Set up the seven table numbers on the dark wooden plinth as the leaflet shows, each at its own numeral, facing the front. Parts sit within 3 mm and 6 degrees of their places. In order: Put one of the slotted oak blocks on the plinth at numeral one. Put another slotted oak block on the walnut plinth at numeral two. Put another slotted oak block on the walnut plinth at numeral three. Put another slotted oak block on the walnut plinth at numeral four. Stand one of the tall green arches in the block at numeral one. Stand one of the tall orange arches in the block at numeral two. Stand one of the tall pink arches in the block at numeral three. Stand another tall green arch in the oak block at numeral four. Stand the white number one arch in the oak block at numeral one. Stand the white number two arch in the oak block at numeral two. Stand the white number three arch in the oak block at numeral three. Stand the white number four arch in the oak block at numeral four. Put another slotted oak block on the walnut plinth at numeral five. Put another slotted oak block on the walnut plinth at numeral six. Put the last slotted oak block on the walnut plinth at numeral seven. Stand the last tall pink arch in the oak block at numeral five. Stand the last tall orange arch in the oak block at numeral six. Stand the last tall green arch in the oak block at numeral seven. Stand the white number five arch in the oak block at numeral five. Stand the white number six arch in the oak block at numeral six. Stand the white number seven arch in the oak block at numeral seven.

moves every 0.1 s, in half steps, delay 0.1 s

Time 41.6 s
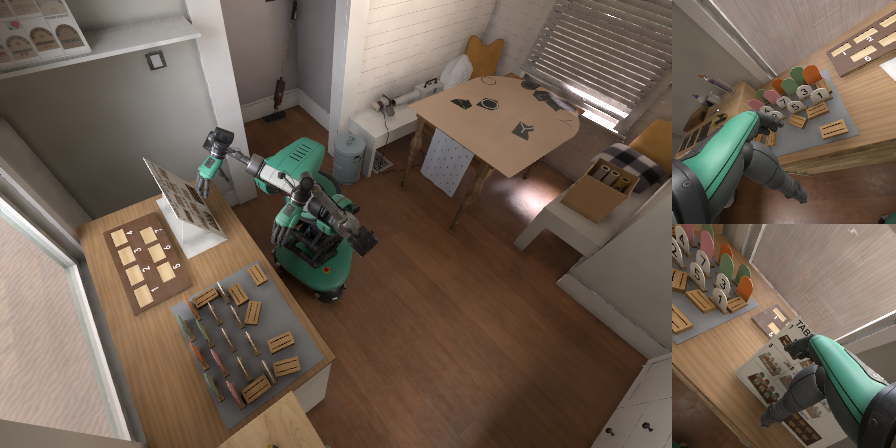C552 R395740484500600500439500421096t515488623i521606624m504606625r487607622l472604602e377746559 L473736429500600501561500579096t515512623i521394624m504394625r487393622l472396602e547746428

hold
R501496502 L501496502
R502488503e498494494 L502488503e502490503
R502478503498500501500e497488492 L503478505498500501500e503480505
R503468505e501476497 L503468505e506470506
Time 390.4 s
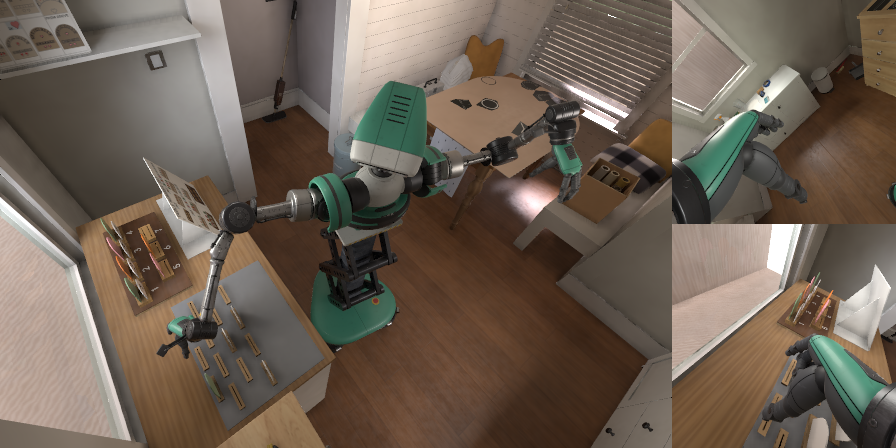C552 R394766333476594475429501570062t515494624i515599626m506544574r490540566l479539560e443685401 L681663429499600500455500589096t515512623i521394624m504394625r487393622l472396602e677685497

R568502439500510500500
R571502436498510501500
R571506436498510501500
R569512436499510502500
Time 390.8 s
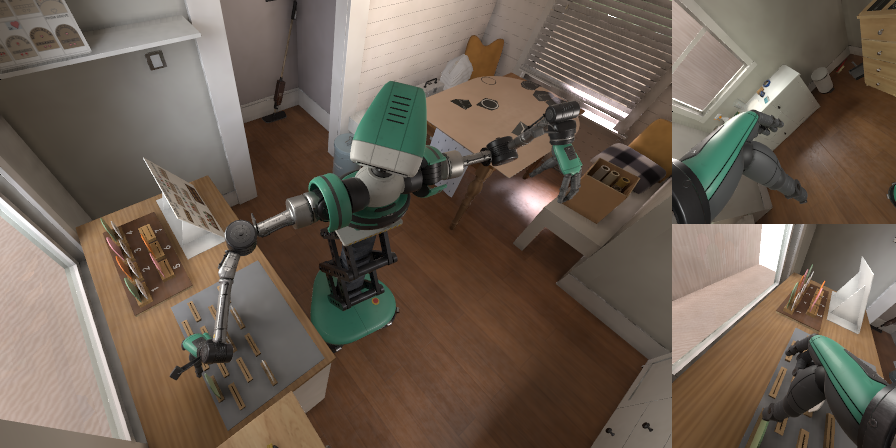C552 R410766318474594477435501576062t515494624i515599626m506544574r490540566l479539560e446700393 L681663429499600500455500589096t515512623i521394624m504394625r487393622l472396602e677685497

R566520441501508502500
R545536460501506502500
R522548481
R507542496498500501500
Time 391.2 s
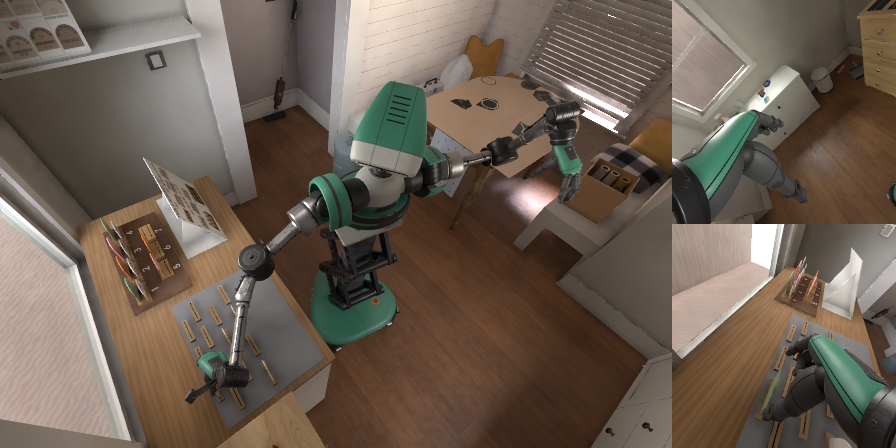C552 R421773308473594479439500580062t515494624i515599626m506544574r490540566l479539560e457717382 L681663428499600500455500589096t515512623i521394624m504394625r487393622l472396602e677685497

R500526500
R498512501
R500504500
hold
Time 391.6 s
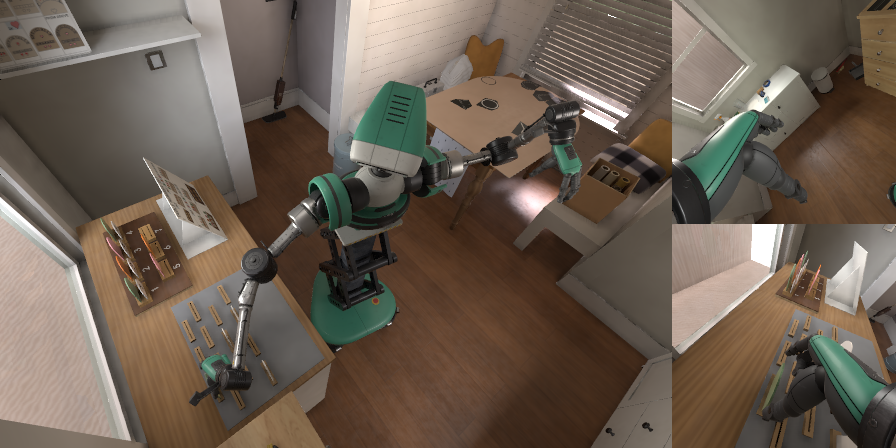C552 R422778308473594478439501579062t515494624i515599626m506544574r490540566l479539560e459720381 L681662429499600500455500589096t515512623i521394624m504394625r487393622l472396602e677685497

hold
R500500500
hold
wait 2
R500512500
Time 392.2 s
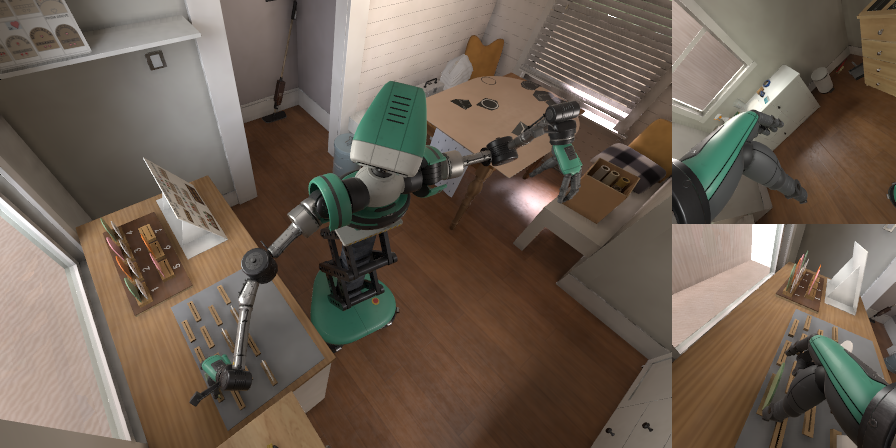C552 R422778308473594478439501579062t515494624i515599626m506544574r490540566l479539560e459720381 L681663429499600500455500589096t515512623i521394624m504394625r487393622l472396602e677685497

R499526498
R499530498
R499528498
R500520500
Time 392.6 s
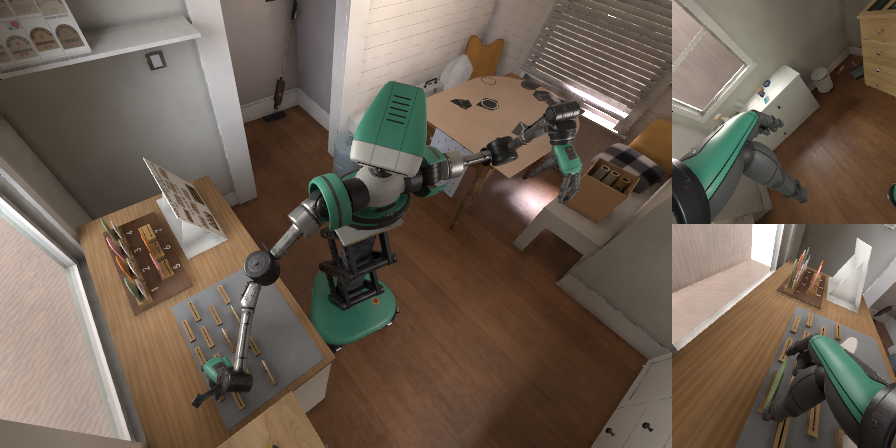C552 R422783307473594478439501579062t515494624i515599626m506544574r490540566l479539560e461722380 L681663429499600500455500589096t515512623i521394624m504394625r487393622l472396602e677685497

R502512499
hold
hold
Rt500504500i500498500
Rt500506500i500492500
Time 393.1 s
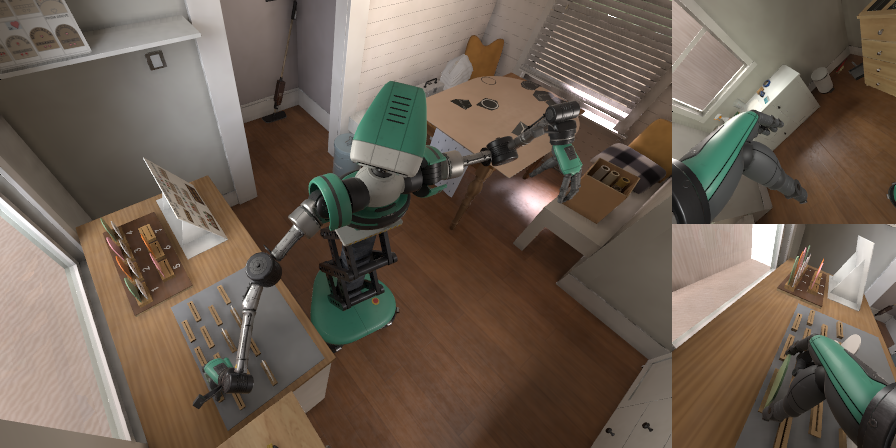C552 R422785307473594478439501579062t515495624i515599626m506544574r490540566l479539560e462723379 L681663429499600500455500589096t515512623i521394624m504394625r487393622l472396602e677685497

Rt500506500i500490500
Rt499506500i500497499
Rt499505500i500497499
Rt500504500i500498500
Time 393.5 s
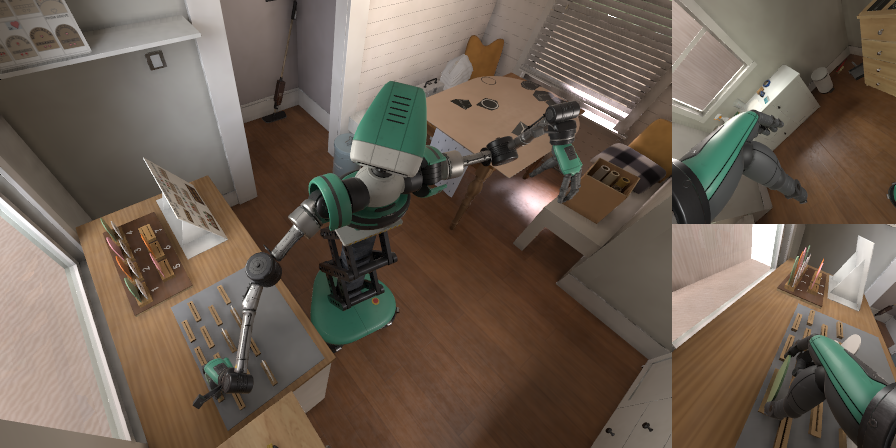C552 R422785307473594478439501579051t515502624i515591625m506544574r490540566l479539560e462723379 L681663429499600500455500589096t515512623i521394624m504394625r487393622l472396602e677685497

Rt501506501i501495501m500500497r500500498l500500498
Rr500500497
Rt500508500i500492500m500500497l501500497
Ri500492500m500500497r500500497
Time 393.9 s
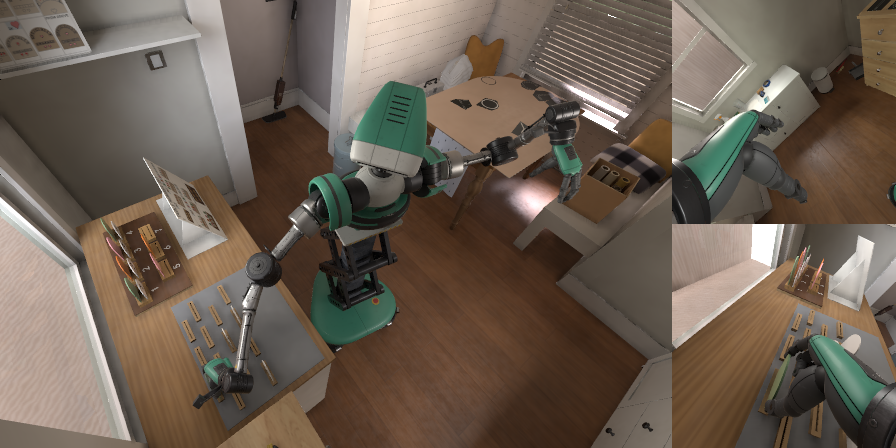C552 R422785307473594478439501579049t515503625i515591625m506544571r490540563l478539558e462723379 L681663429499600500455500589096t515512623i521394624m504394625r487393622l472396602e677685497

Rm500500497r500500497l501501498
R498498501m500500497l500500498
R500484500m500500497r500501498l500500498
R499468502
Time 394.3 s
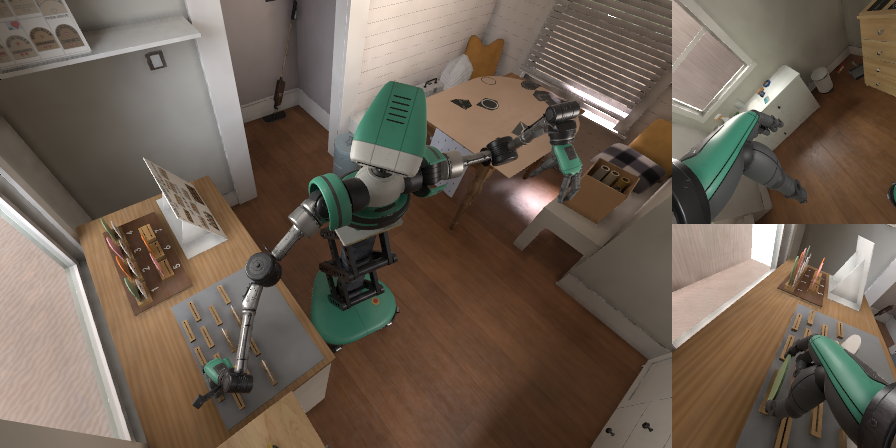C552 R422785307473594478439501579049t515503624i515590625m506544568r491540560l479540555e462723379 L681663429499600500455500589096t515512623i521394624m504394625r487393622l472396602e677685497

R494454508
R485444515500498500500r499501499l500501499
R469436530499494502500
R454434544499492504500
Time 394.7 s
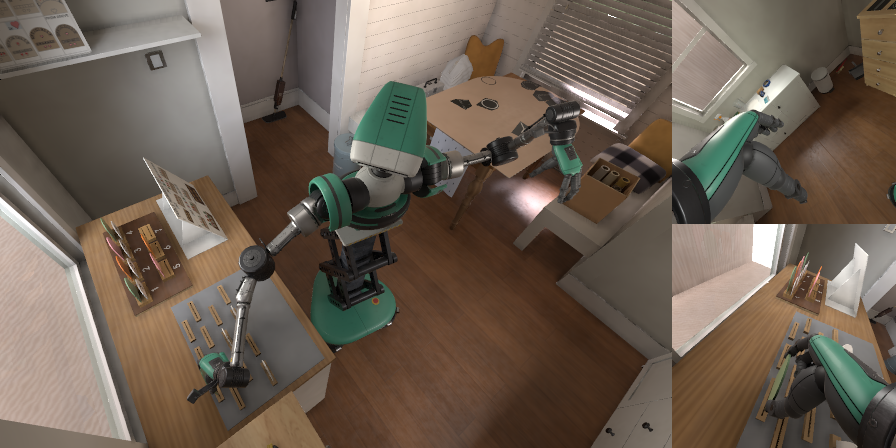C552 R419774309473593477438501579049t515503624i515590625m506544566r490541559l479540554e457719382 L681663429499600500455500589096t515512623i521394624m504394625r487393622l472396602e677685497

R450430550501490504500
R450428552501490502500
R450428552501490502500e475382549
R452430551503490503500
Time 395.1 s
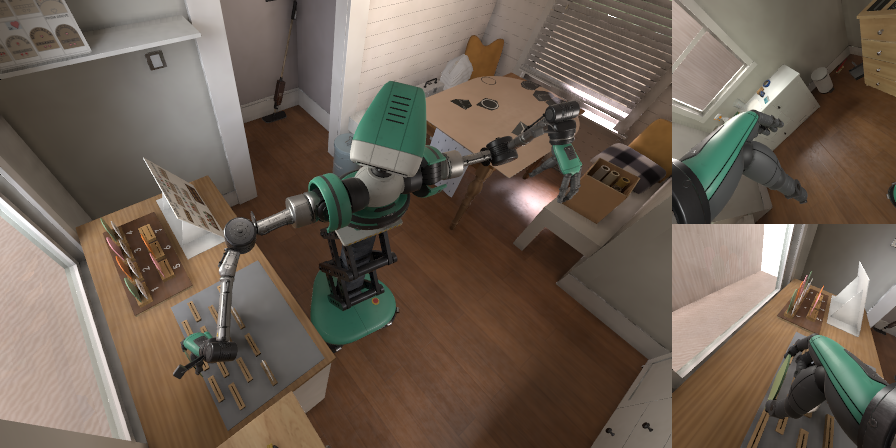C552 R408759320471592475432499574049t515503624i515590625m506544566r490542559l478541553e445698393 L680662429499600500455500589096t515512623i521394624m504394625r487393622l472396602e677685497

R456440548503492503500
R462450540501494502500
R471462529501494502500
R480474518
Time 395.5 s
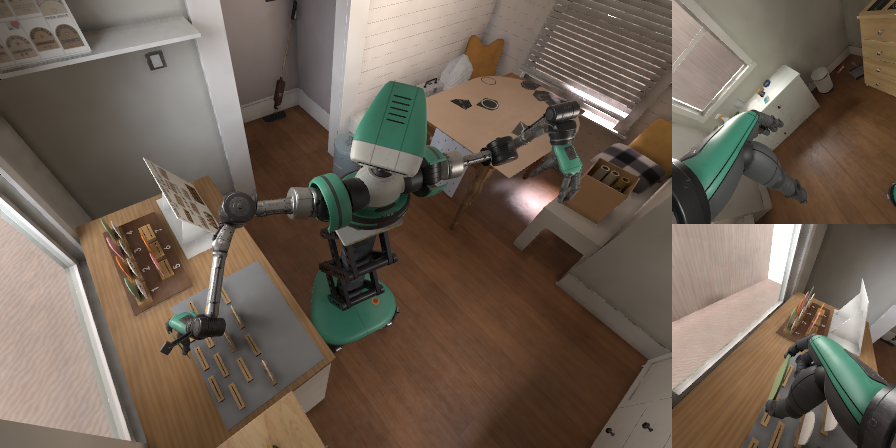C552 R400748329470592474428497570049t515503624i515590625m506544566r490542559l478541553e444679403 L681663429499600500455500589096t515512623i521394624m504394625r487393622l472396602e677685497

R490486509
hold
hold
hold
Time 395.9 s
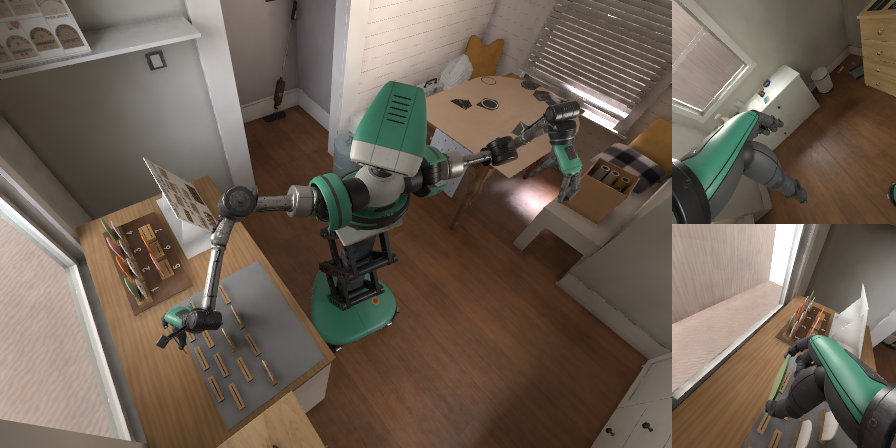C552 R398745332470592474427496569049t515503624i515590625m506544566r490542559l478541553e444676406 L681663429499600500455500589096t515512623i521394624m504394625r487393622l472396602e677685497

hold
B496498497
B489494491
B481490484
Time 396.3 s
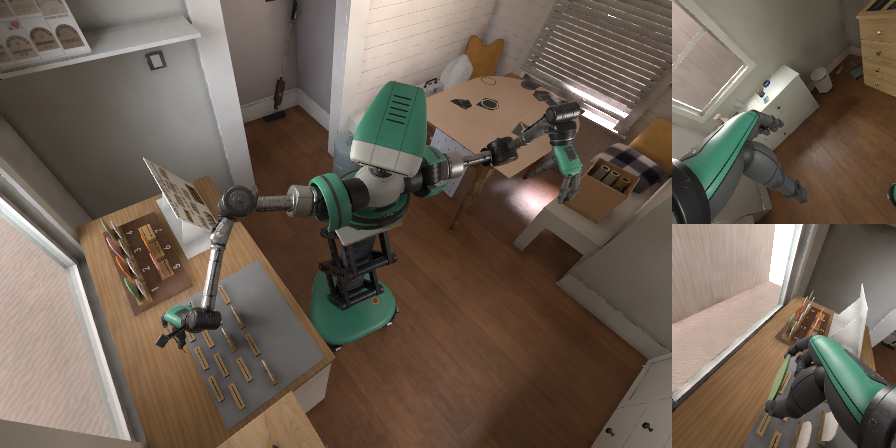C552 R396744333470592474428495569049t515503624i515590625m506544566r490542559l478541553e443676407 L680663428499600500456499590096t515512623i521394624m504394625r487393622l472396602e676685497

B474486477
B468483472
B463481468
B458479464
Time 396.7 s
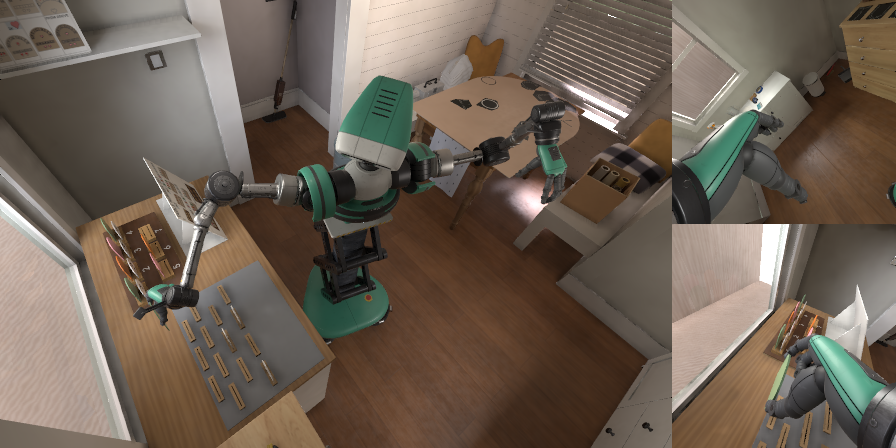C552 R375745354468592477433496574049t515503624i515590625m506544566r490542559l478541553e430676421 L665663427499600500463500593096t515512623i521394624m504394625r487393622l472396602e669685496

B456478462
B455477461
B455477461
B457478463
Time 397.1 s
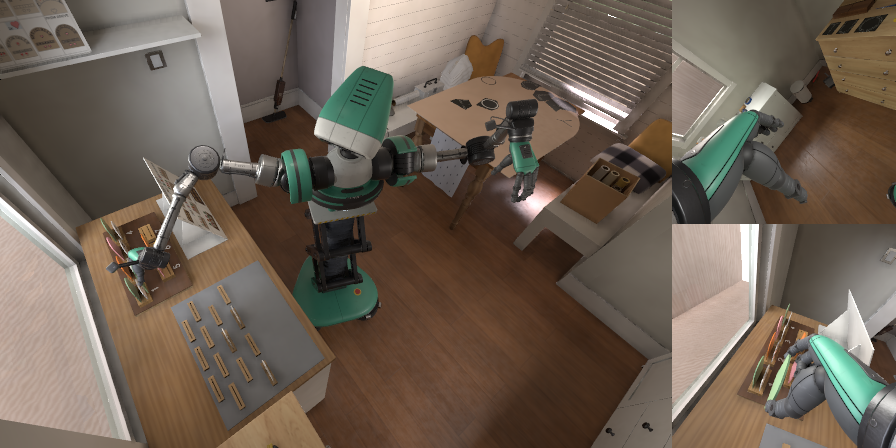C552 R347745389465592480442496582049t515503624i515590625m506544566r490542559l478541553e409676449 L644663428499600500474500596096t515512623i521394624m504394625r487393622l472396602e655685496

B460480466
B465482470
B471485475
B478488481
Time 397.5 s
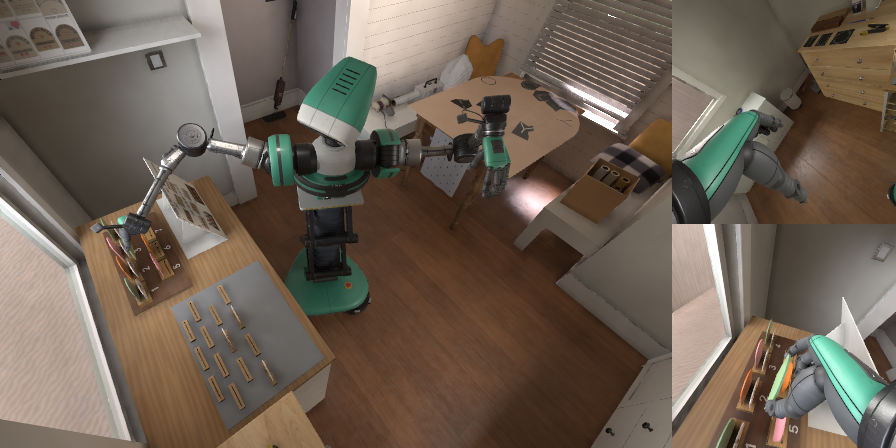C552 R325745422464592483451496587049t515503624i515590625m506544566r490542559l478541553e393676476 L624662432499600500483500599096t515512623i521394624m504394625r487393622l472396602e642685497

B485492487
B493496494
hold
hold
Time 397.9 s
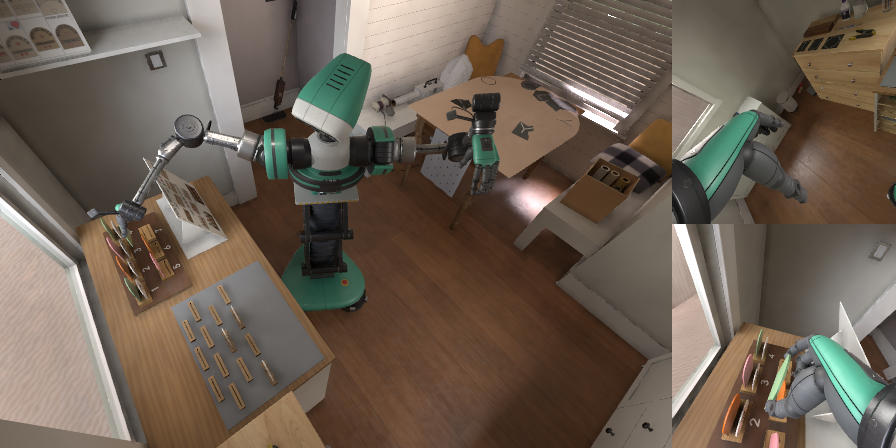C552 R319745433463592485453496588049t515503624i515590625m506544566r490542559l478541553e387676487 L618662433499600500486500599096t515512623i521394624m504394625r487393622l472396602e637685498

hold
hold
hold
hold
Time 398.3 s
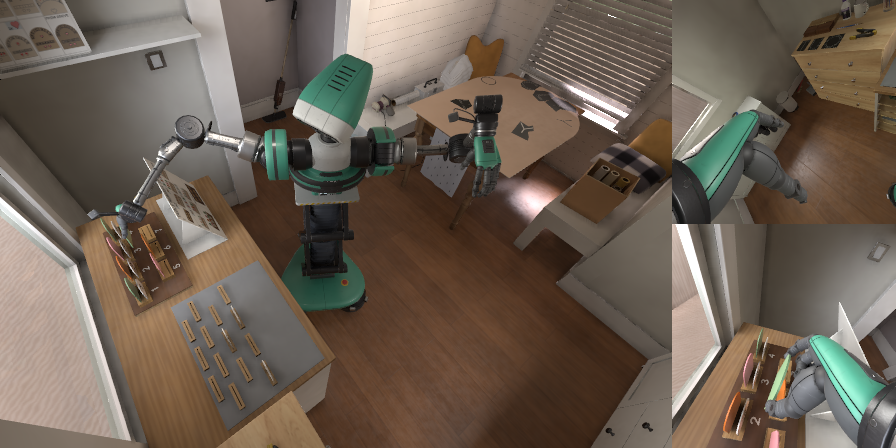C552 R320745432463592485454496588049t515503624i515590625m506544566r490542559l478541553e387676487 L619663432499600500486500599096t515512623i521394624m504394625r487393622l472396602e637685498

hold
Rt501508501
hold
hold
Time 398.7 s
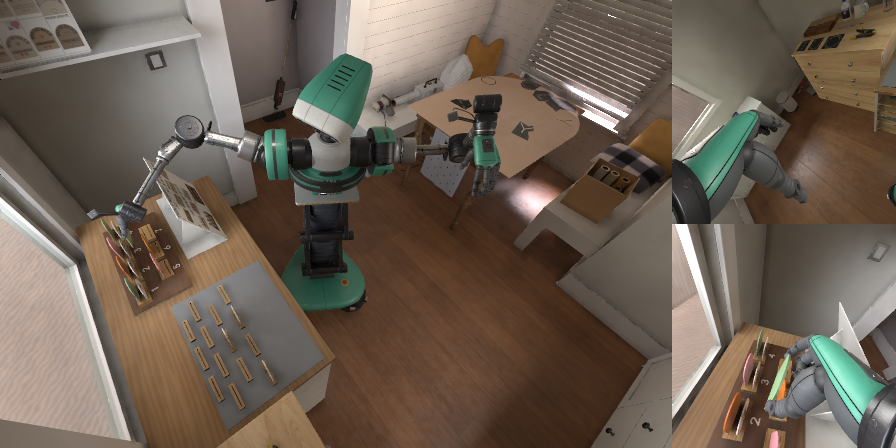C552 R320745432463592485453496588049t515503624i515590625m506544566r490542559l478541553e387676487 L619663432499600500486500599096t515512623i521394624m504394625r487393622l472396602e637685498

R495500513500498500500
R487502531501496502500
R479506551502494503500
R475510569501490504500
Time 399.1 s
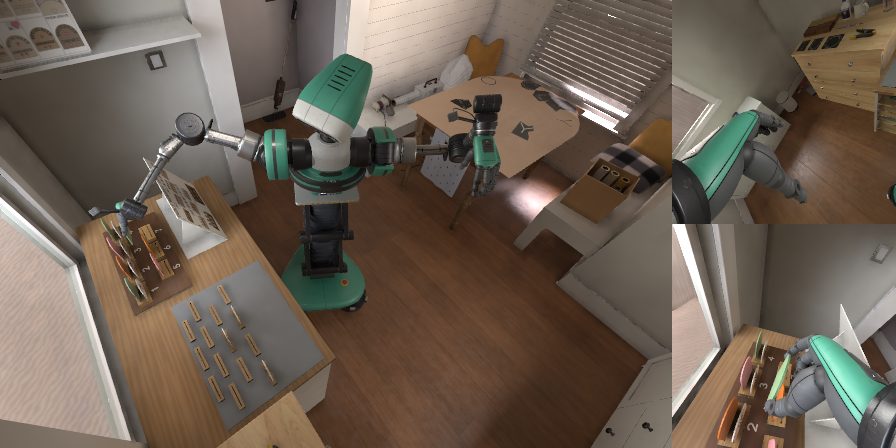C552 R318745436463592485452495587048t515504625i515590625m506544566r490542559l478541553e388674489 L619663432499600500486500599096t515512623i521394624m504394625r487393622l472396602e637685498

R469514582501488504500
R467520589502490503500
R467530586502490503500
R468542581502490503500
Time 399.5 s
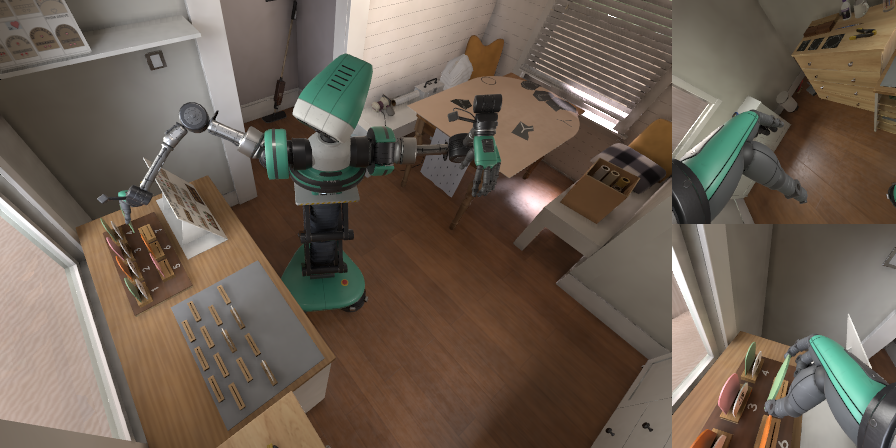C552 R311750454461591483445492583048t515504625i515590625m506544566r490542559l478541553e391668497 L619663432499600500486500599096t515512623i521394624m504394625r487393622l472396602e637685498

R476562560502492503500
R486580536
R496584515501498502500
R500576503
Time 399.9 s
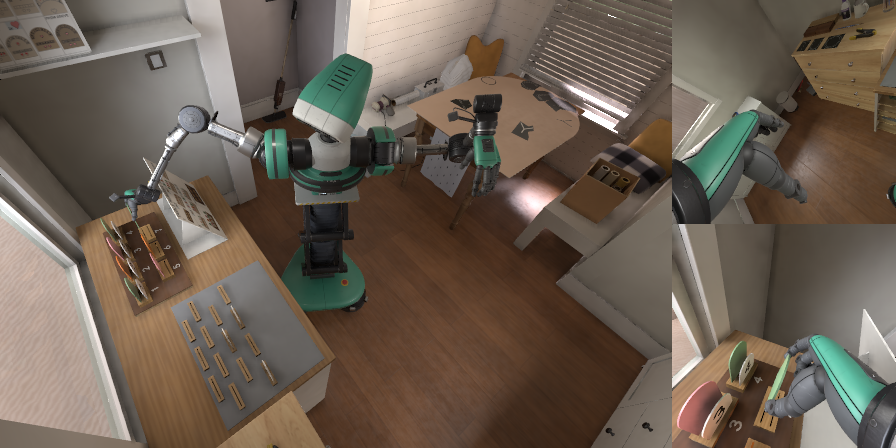C552 R307765466461590482441491580048t515504625i515590625m506544566r490542559l478541553e390670498 L619663432499600500486500599096t515512623i521394624m504394625r487393622l472396602e638685498

R500556500
R501534502
R501516502
hold
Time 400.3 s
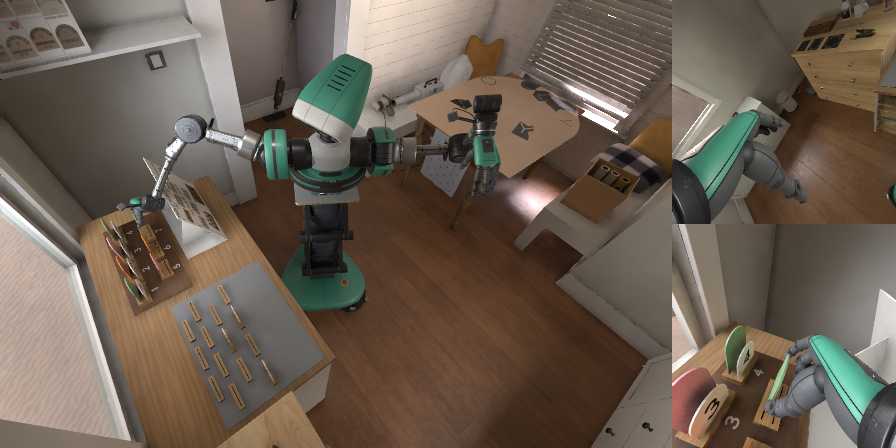C552 R306775466460590482441490580048t515504625i515590625m506544566r490542559l478541553e387677494 L619663432499600500486500599096t515512623i521394624m504394625r487393622l472396602e637685498

hold
hold
hold
R500500500
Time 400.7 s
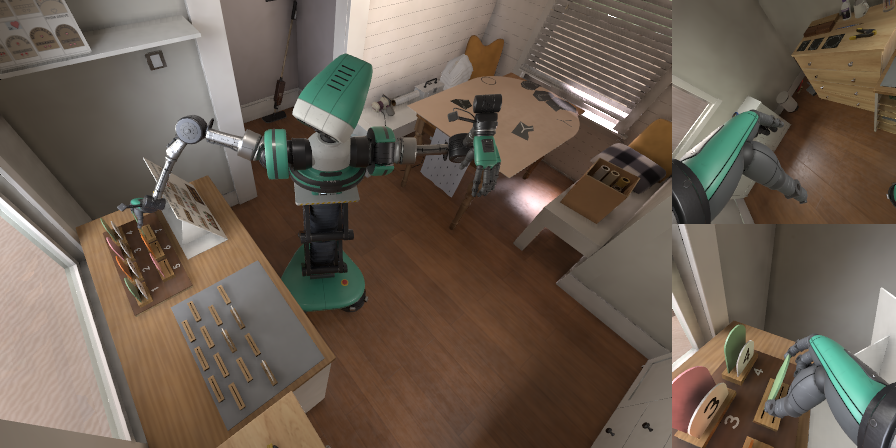C552 R307776466460590482441490580048t515504625i515590625m506544566r490542559l478541553e387677494 L619663432499600500486500599096t515512623i521394624m504394625r487393622l472396602e637685498

hold
hold
hold
R503502500498500501500
R503504500497498502500
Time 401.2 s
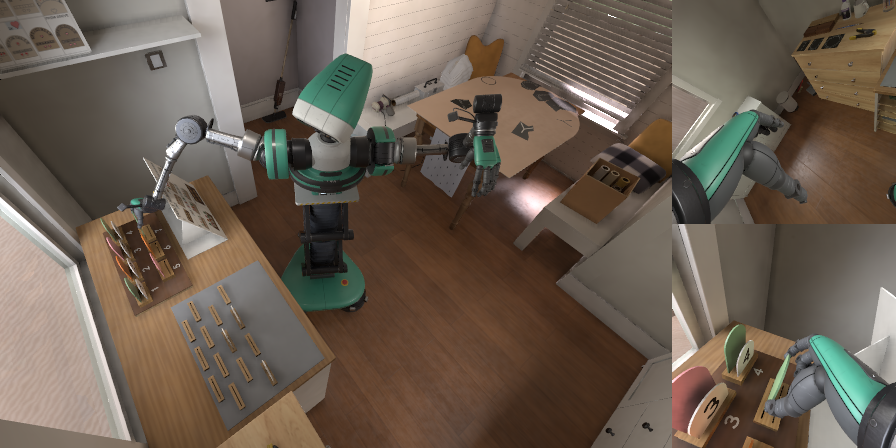C552 R307776466460590482441490580048t515504625i515590625m506544566r490542559l478541553e387678494 L619663432499600500486500599096t515512623i521394624m504394625r487393622l472396602e637685498

R501506502
R500508503
R501508502
R500508500
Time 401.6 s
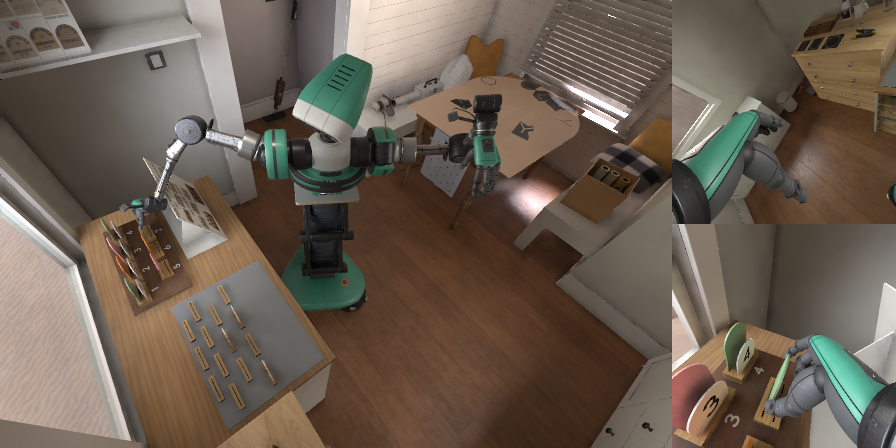C552 R307778466460589480440491580048t515504625i515590625m506544566r490542559l478541553e387678494 L619663432499600500486500599096t515512623i521394624m504394625r487393622l472396602e637685498

R500508497t499507500
R502506496
R505504494
R504502492
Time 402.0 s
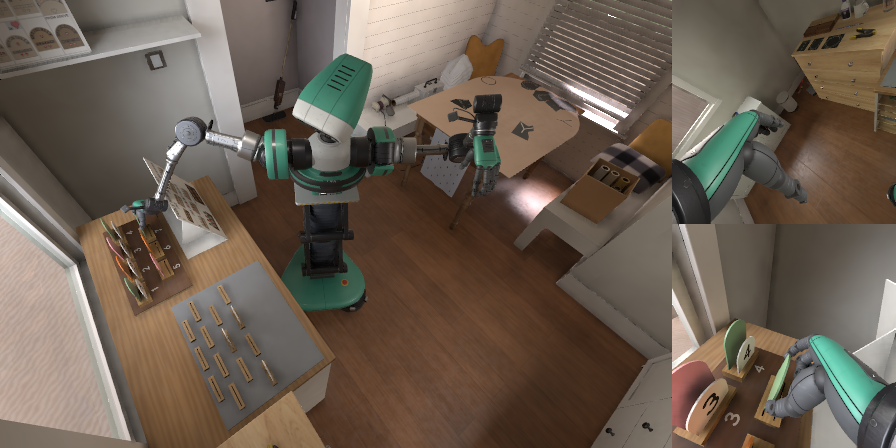C552 R307779465460589480440491580049t514503624i515590625m506544566r490542559l478541553e386679493 L619663432499600500486500599096t515512623i521394624m504394625r487393622l472396602e637685498

R504500492
R504500492
R503500493499500498500
R499500496499500496500
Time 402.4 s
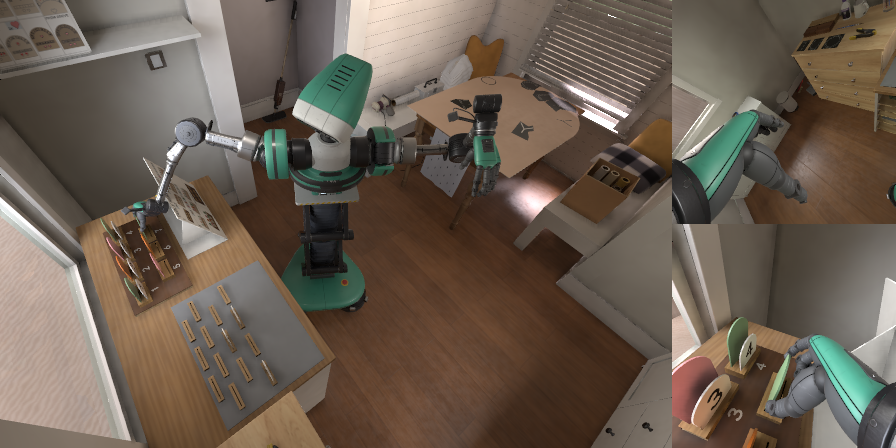C552 R308779464460589480440491580049t514503624i515590625m506544566r490542559l478541553e386679492 L619663432499600500486500599096t515512623i521394624m504394625r487393622l472396602e637685498

R494500499499500491500
R491502504496500488500
R489502505497500485500t501507500
R488502504498500487500
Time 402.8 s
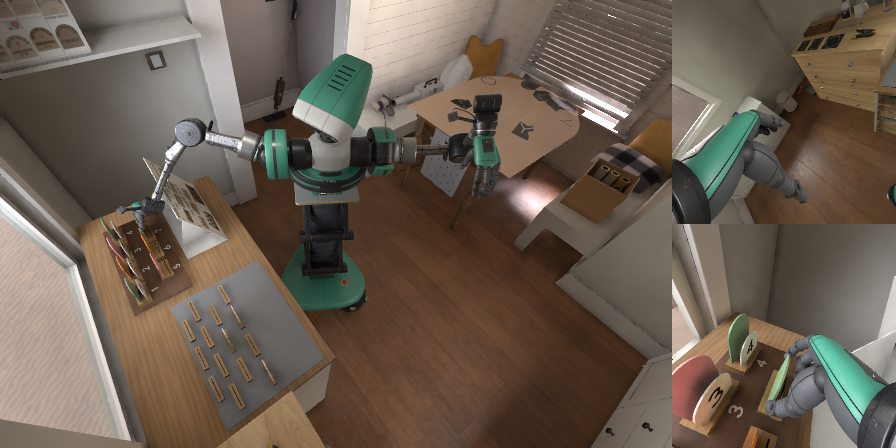C552 R307780464466592479440496580049t514503624i515590625m506544566r490542559l478541553e386680493 L619663432499600500486500599096t515512623i521394624m504394625r487393622l472396602e637685498

R491502501499500491500
R496500501
hold
hold
